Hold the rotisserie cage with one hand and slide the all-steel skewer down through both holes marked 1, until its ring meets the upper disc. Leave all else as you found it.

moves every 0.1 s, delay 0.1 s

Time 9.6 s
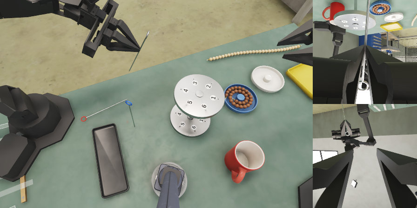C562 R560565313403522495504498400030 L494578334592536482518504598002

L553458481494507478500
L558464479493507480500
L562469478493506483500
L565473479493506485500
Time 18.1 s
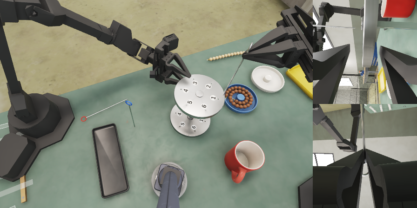C562 R542567311403524491509498400002 L526607334585496447500600493038

L504494505501500498496
L504496508
L503497508501500498496
hold
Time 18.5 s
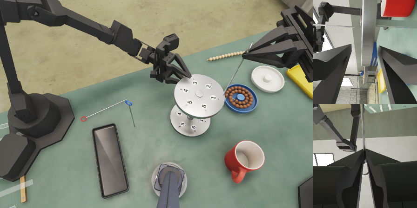C562 R542567311403524491509498400002 L527608335585497447500600493030

R501487498 L502494504501500497496
hold
L502492502501500497496
hold
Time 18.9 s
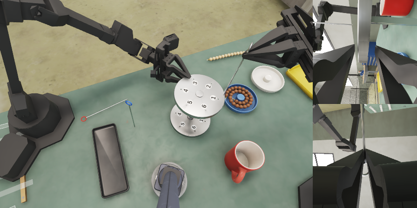C562 R542567311403524491509498400002 L527609335585496447500600493022

L502492502501500497496
hold
L502492502501500497496
hold
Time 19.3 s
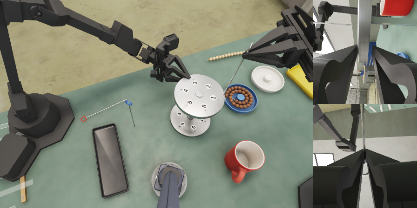C562 R542567311403524491509498400002 L527609335585496447500600493014

L502493502501500498496
hold
L502495502501500499497
hold
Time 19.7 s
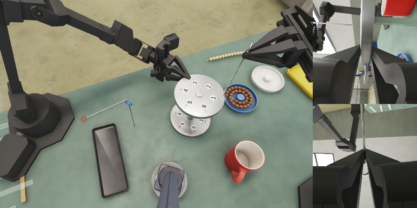C562 R542567311403524491509498400002 L527608335585495447500600492011

R501488499
R501492500502500502500
R501496501501501503500
R501501503
R501506504499501504500
R501507505
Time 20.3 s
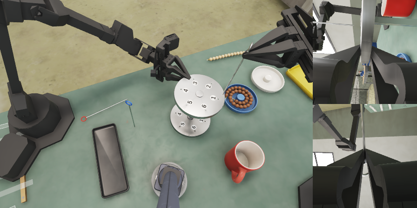C562 R542568311403523491509499400002 L527608335585495447500600492011

R501506504498501504500
hold
R500499501
hold
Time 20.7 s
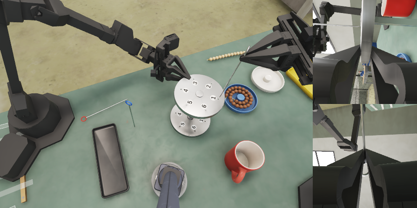C562 R542570312403521492508497400002 L527608335585495447500600492011

hold
R499497499
R499497497
R498497497
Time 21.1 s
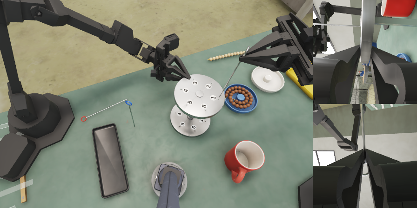C562 R542571312402520492508497400002 L527608335585495447500600492011

hold
R499495498501500501500
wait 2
R500496499
R501497500
hold
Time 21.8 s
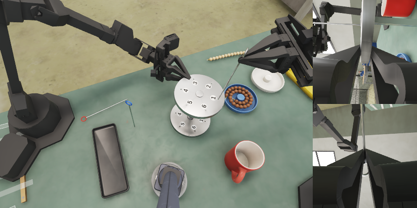C562 R542571311402520491508496400002 L527608335585495447500600492011

hold
hold
R501497501
R501498502
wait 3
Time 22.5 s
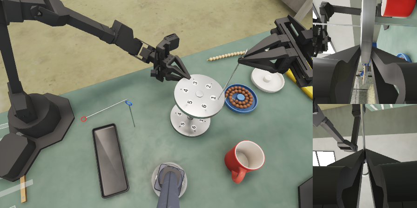C562 R542572312403521491508497400002 L527608335585495447500600492011

hold
R500495499
R500494498
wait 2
R499493498
R499491498
hold
R499491499
hold
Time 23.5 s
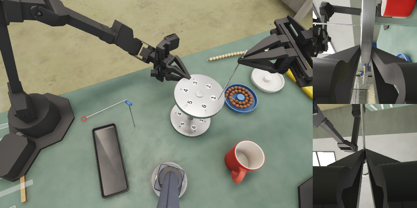C562 R542572312403521491508495400002 L527608335585496447500600492011

hold
R500490500
hold
R501490501
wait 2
R500489501
R500489502
hold
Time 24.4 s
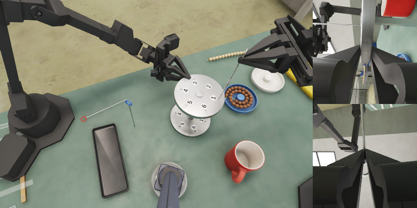C562 R542571312403521491508496400002 L527608335585496447500600492011

hold
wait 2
R500496500
R500500499
R500502499
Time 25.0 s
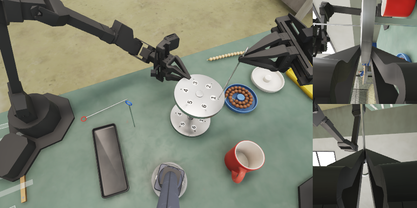C562 R542571312403520491508497400002 L527608335585496447500600492011

R500503499
hold
hold
hold
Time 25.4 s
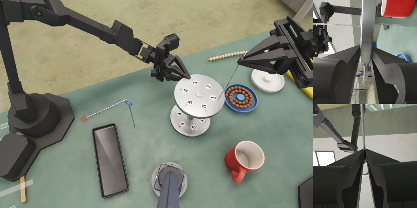C562 R542573312403521491508497400002 L527608335585496447500600492011

hold
R498493501
R498490501
R498489501
R498487501
hold
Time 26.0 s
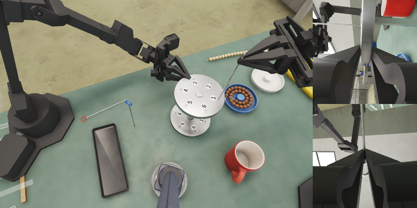C562 R542572312403520491508496400002 L527608335585496447500600492011

hold
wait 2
R498495499
R498498499
R498500499
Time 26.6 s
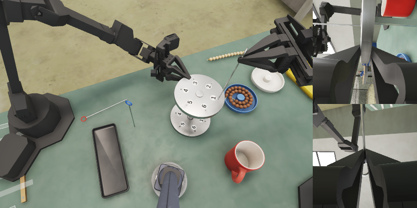C562 R542572312403521491508496400002 L527608335585496447500600492011

R499501499
hold
hold
R500495500
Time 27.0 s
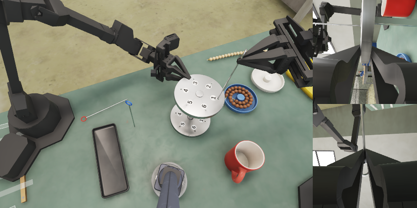C562 R542572312402520491508497400002 L527608335585496447500600492011

R501492500
R501490500
R501489500
hold
R501488500
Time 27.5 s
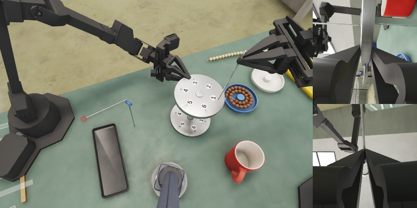C562 R542572312403521491508495400002 L527608335585496447500600492011

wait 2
R501493500
R502497500
R502499500
R502501499
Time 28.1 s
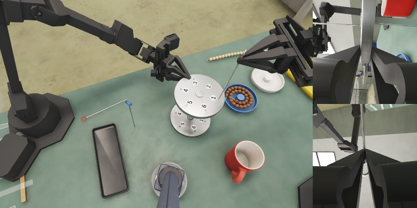C562 R542572312403521491508496400002 L527608335585496447500600492011

hold
R501498500
hold
hold
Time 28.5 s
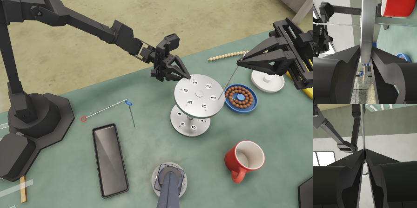C562 R542573312403521491508497400002 L527608335585496447500600492011

R501502500
R502510500
R502520499
R502527499
R501532499500500502500
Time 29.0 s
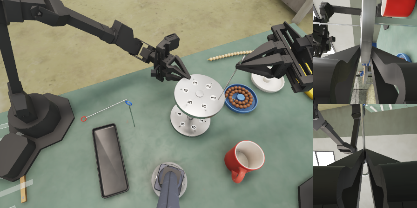C562 R542577311403520491509498400002 L527608335585496447500600492011

R501533500
R500532500
R500529500
R500527499
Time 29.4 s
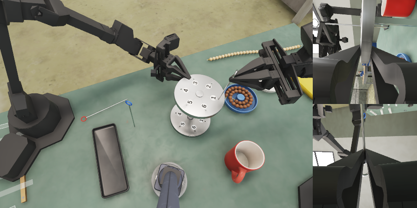C562 R543589311402520491509499400002 L527608335585496447500600492011

R500525500
R500523500499500502500
R500521500
R500518500
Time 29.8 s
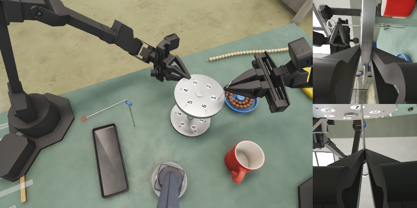C562 R543598311402519491509499400002 L527608335585496447500600492011

R500515499
R500513499
R500511499
R500510499
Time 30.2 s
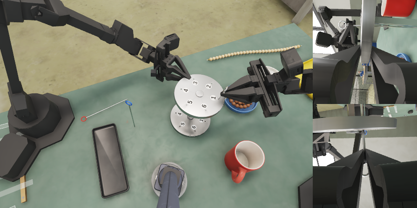C562 R543603311402518491509499400002 L527608335585496447500600491011

R500508499
hold
hold
hold
